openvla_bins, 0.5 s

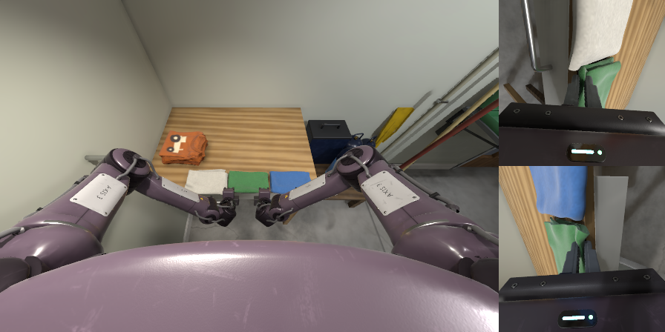R 66 129 832, 1 -28 96, -1 96 28, 8. L -90 127 833, 1 -28 96, 0 -96 -28, 8. Base. Head 0 58. Camera 1235, 0 -53 -85

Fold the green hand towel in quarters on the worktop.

128 128 128 128 128 128 46 128 128 128 127 128 128 46 128 128 128 128 128
